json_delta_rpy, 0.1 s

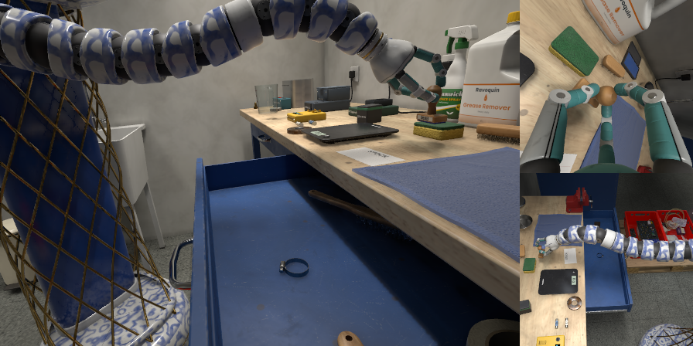R 1006 339 270, 68 40 -62, 71 -59 40, 27, tips 0 -20 147, 18 11 146, -20 12 147. Camera 1039 -380 319, -54 78 -32, 83 55 -8

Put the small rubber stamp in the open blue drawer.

{"arm": {"position": {"x": -3.2, "y": -7.5, "z": 4.9}, "grip": 0.08, "index": {"index_x": -1.5, "index_y": -0.8, "index_z": -0.6}, "middle": {"middle_x": 0.6, "middle_y": -1.3, "middle_z": -0.5}}}
